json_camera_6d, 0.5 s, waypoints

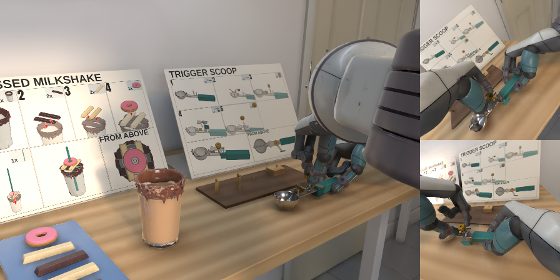R 293 106 975, -59 79 -18, -58 -25 78, 9, tips 24 37 153, 25 78 155, 9 55 78. L 230 76 912, -4 94 33, 29 32 -90, 5, tips 18 -40 153, 27 -76 155, 9 -56 87. Camera 396, 2 -96 -29
{"right": {"position": [0.293, 0.106, 0.975], "rotation": [-0.566, -0.564, -0.602, -0.577, -0.250, 0.777], "gripper": 0.009, "thumb": [0.024, 0.037, 0.153], "index": [0.025, 0.078, 0.155], "middle": [0.009, 0.055, 0.078]}, "left": {"position": [0.230, 0.076, 0.912], "rotation": [0.956, -0.063, 0.286, 0.291, 0.325, -0.900], "gripper": 0.005, "thumb": [0.018, -0.040, 0.153], "index": [0.027, -0.076, 0.155], "middle": [0.009, -0.056, 0.087]}}

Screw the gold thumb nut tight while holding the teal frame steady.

{"right": {"position": [0.292, 0.114, 0.977], "rotation": [-0.573, -0.559, -0.599, -0.577, -0.243, 0.780], "gripper": 0.000, "thumb": [0.021, 0.049, 0.150], "index": [0.025, 0.065, 0.151], "middle": [0.009, 0.055, 0.079]}, "left": {"position": [0.229, 0.076, 0.912], "rotation": [0.956, -0.063, 0.286, 0.291, 0.324, -0.900], "gripper": 0.000, "thumb": [0.007, -0.047, 0.154], "index": [0.038, -0.070, 0.155], "middle": [0.009, -0.056, 0.086]}}
